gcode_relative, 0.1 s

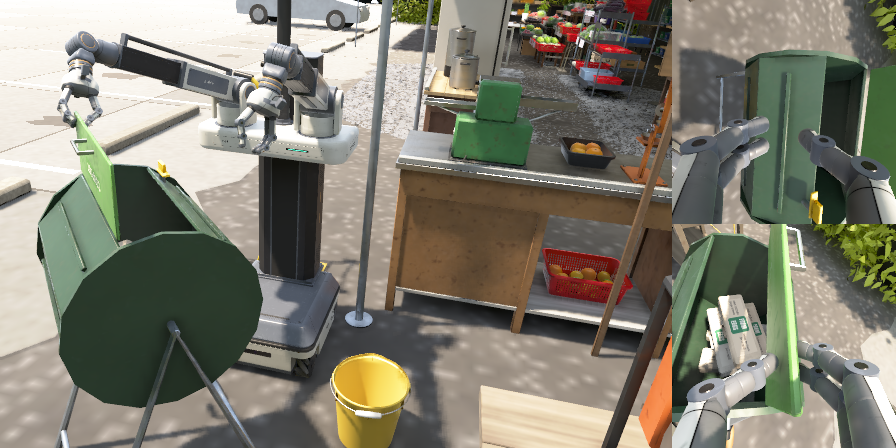R 765 -299 1185, 64 34 -69, 68 -68 29, 11, tips 0 -14 144, 12 16 146, -12 13 145. L 714 161 1163, 49 -16 -86, 63 -61 48, 27, tips 0 23 146, 12 -22 146, -12 -22 146. Camera 1960 660 1570, -89 -18 -42, -23 97 6

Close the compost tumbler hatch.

T1 G91 G1 X-9.1 Y10.1 Z-3.1 A-4.0 B-0.6 C-1.0 S0.0
T1 M100 (thumb) 0.0 1.0 -0.3
T1 M100 (index) 0.0 -1.2 -0.6
T2 G91 G1 X6.3 Y-17.5 Z-1.7 A-1.2 B-0.2 C-0.9 S27.4
